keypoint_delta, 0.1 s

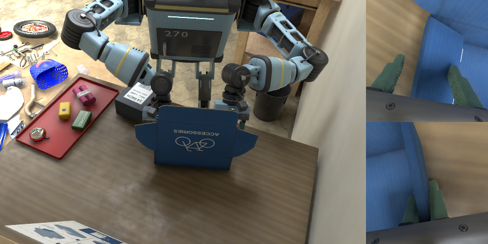R -40 885 715, -4 88 -47, -100 -1 6, 9. L 190 830 700, -3 87 -50, -100 0 6, 66. Base. Camera 906, 4 73 68, 100 -5 0

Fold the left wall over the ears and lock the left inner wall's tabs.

R499517502487497495505496494 L504526497525500499477500502
